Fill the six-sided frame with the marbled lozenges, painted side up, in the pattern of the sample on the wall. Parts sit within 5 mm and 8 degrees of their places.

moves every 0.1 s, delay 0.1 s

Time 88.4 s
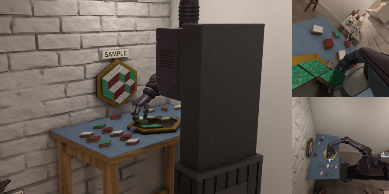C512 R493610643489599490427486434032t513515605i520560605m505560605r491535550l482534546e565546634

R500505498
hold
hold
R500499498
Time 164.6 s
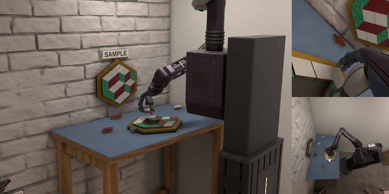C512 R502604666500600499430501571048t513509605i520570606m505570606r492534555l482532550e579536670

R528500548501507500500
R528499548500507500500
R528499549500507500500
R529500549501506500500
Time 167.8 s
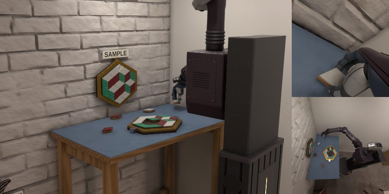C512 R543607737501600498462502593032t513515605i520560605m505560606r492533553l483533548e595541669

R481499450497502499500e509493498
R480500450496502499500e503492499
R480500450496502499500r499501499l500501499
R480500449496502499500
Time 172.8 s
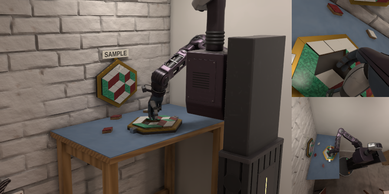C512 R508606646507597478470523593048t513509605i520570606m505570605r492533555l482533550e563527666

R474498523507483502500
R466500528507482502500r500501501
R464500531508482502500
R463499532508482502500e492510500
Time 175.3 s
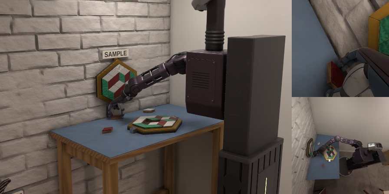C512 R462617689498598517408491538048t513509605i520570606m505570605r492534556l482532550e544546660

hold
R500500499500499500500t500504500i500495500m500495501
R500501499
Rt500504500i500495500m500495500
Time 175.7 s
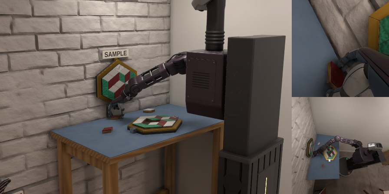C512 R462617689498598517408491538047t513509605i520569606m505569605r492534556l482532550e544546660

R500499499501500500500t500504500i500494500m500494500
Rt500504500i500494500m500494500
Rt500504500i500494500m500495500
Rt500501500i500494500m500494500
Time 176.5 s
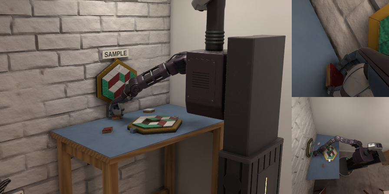C512 R462616689497598518407491535033t513514605i520559605m505560606r492534555l482533549e545545661

R510470489499484504500t501508499i500496500m500496499r500500498l500500498
R516480482499482504500e530486511
R523491475499481504500e532490511
R527499472499481504500t500507499i499496499r500500498l500501499e533496510
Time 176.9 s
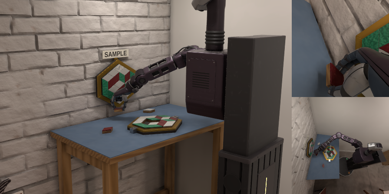C512 R466605685488598515402486515032t513515605i520559606m505560606r492534552l482533547e555538665

R527500471499481504500e533498508
R528501470499481504500
R527501470499482504500
R527501471499482504500r500501499l500500499
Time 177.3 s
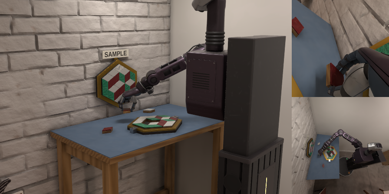C512 R477605674479597510403480489032t513515605i520559606m505560605r492534550l482534546e568537669

R527501471499481503500
R527500471499481504500
R526500471499481504500
R527500471499481504500
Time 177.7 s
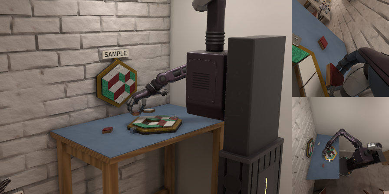C512 R488605662472596503410475464032t513515605i520559606m505560605r492535550l482534545e582546670

R526501472499481504500e524515496
R521505477499481504500e516514496
R516508483499483503500
R508506490499489502500
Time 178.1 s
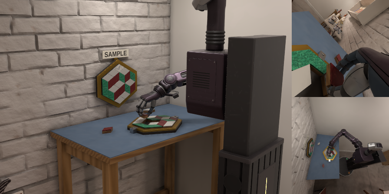C512 R498605651466594494425469442032t513515605i520559606m505560605r492535549l482534545e592552668

hold
R500500498
R500500499
hold
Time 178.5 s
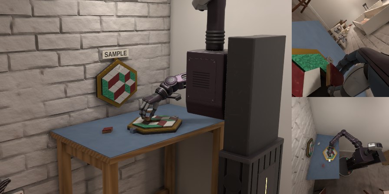C512 R500607649465593490431467435032t513515605i520559606m505560605r492535549l482534545e593555668

hold
R499510499499499498500
R499519499499499497500
R499518499
R499509499
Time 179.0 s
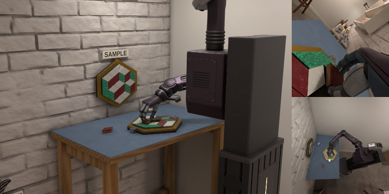C512 R500611649467594488431468435032t513515605i520559606m505560605r492535549l482534545e591557668

hold
R500501499
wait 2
Rt500504500i500498500m500498500
Rt500499500i500499500m500499500
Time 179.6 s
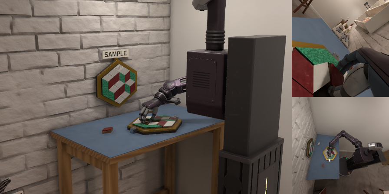C512 R500613649468594488431468435032t513515605i520559606m505560605r492535549l482534545e591558667

Rt500498500i500502500m500502500
Rt500496500i500505500m500505500
Rt500493500i500512500m500511500r500500501l500500501
Ri500512500m500508500r500499503l500500502
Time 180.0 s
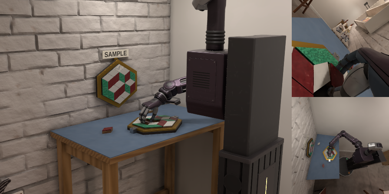C512 R500613649468594488431468435036t513512605i520561606m505562606r492535549l482534545e591558667

Rt500492499i500506499r500498503l500500503
R500501499i500500499r500498503
Rt501493500r500500503l501499503
Rt501493500
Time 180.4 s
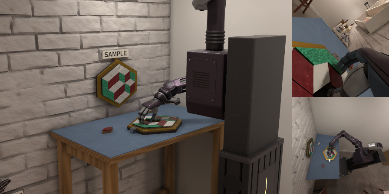C512 R500613649468594488431468435048t512509604i520570605m505570606r492533553l481534547e591558667

R499501498r500501502
R497501496t501493500l500500501
R496501495
R496502494
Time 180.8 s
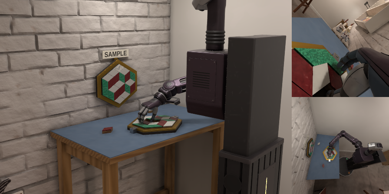C512 R499613648468594489431468435050t512507604i520570605m505570606r492534555l482533550e590558668

R498502496
R502501499t502499500
R503493501499502499500t502501500
R502479500499505498500
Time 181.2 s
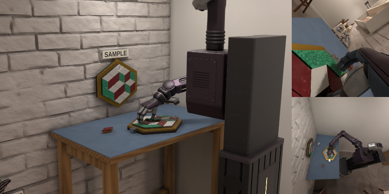C512 R499613647468594489431469435053t511504604i520570605m505570606r492534555l482533550e590558668

R502475504500510496500t501504500e508477503
R504484510500514494500t500505500e509478502
R508493519500516493500e509480501
R512497528499517492500t499503500e513486499
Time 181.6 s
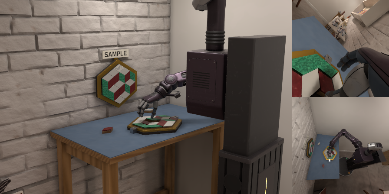C512 R500605650472596492421473445051t513506604i520570605m505570606r492534555l482533550e592550669

R514498533499517492500e512488499
R515498535500518492500
R515497535500518492500
R515496535500517492500
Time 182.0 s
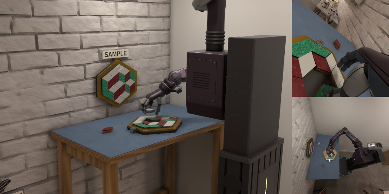C512 R506605663482598497408482466048t513509604i520570605m505570606r492534555l482533550e597545668

R515497535500517492500
R515498535500517492500
R513498531500517492500
R510498526500518492500
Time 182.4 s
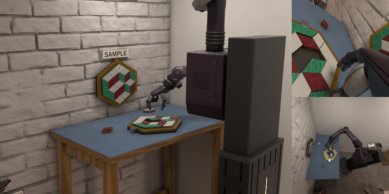C512 R513604678492600499401492491048t513509604i520570605m505570606r492534555l482533550e600542668

R506498516501514494500
R503499507501507497500
hold
hold
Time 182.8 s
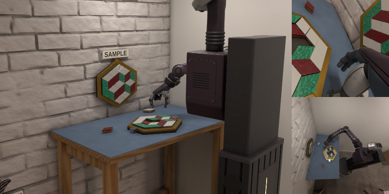C512 R516603686500600500400500509048t513509604i520570605m505570606r492534555l482533550e600540668

hold
R499500498 B499497505
B498491518
B497482536
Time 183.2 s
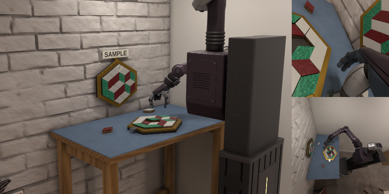C512 R515603686501600500400500508048t513509604i520570605m505570606r492534555l482533550e600540668

B496474551
B495469560
B495469560
B495473553
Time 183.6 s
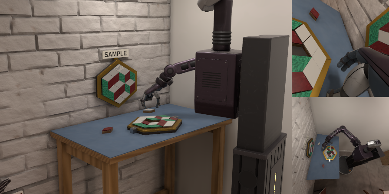C512 R504603684500600500400500493048t513509604i520570605m505570606r492534555l482533550e591540678

B496481539
B498491520
hold
hold
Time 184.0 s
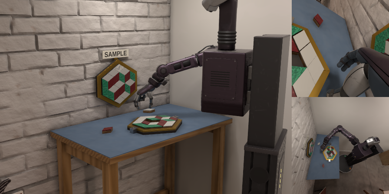C512 R497603682500600500401500483048t513509604i520570605m505570606r492534555l482533550e583540685

hold
hold
hold
hold
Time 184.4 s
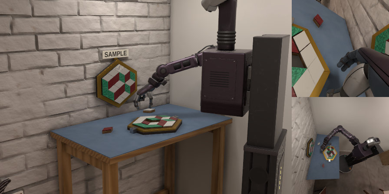C512 R497603681500600500401500484048t513509604i520570605m505570606r492534555l482533550e583540685

hold
R501501507500508500500
R503503517500516500500
R505503528500519500500
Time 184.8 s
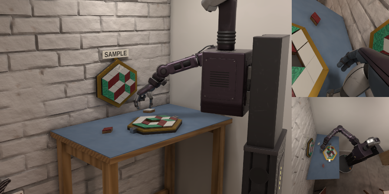C512 R497604684500600500400500491048t513509604i520570605m505570606r492534555l482533550e583540685

R506503534500520500500
R506502537500520500500
R506500537501520500500
R506499537501519500500
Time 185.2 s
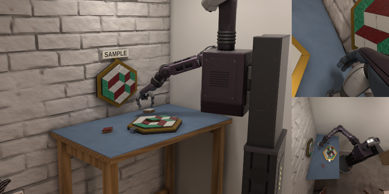C512 R500605698500600499402501519048t513509604i520570605m505570606r492534555l482533550e585541685

R506499537501519500500
R506499537501520500500e496497499
R506501536501520500500
R505512531501519500500
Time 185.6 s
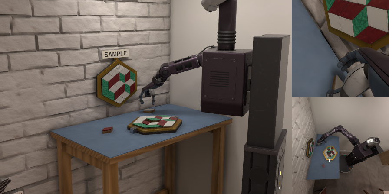C512 R502605714500600500411500546048t513509604i520570605m505570606r492534555l482533550e584541685

R504524523500518500500
R502519512500512500500
hold
hold
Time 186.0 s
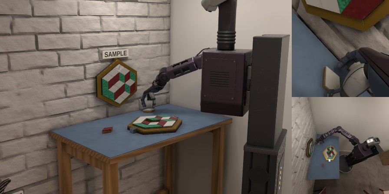C512 R503612722500600499423501563048t513509604i520570605m505570606r492534555l482533550e580543685

hold
hold
R500509499501500501500t500505500i500495500m500494499
R500517500
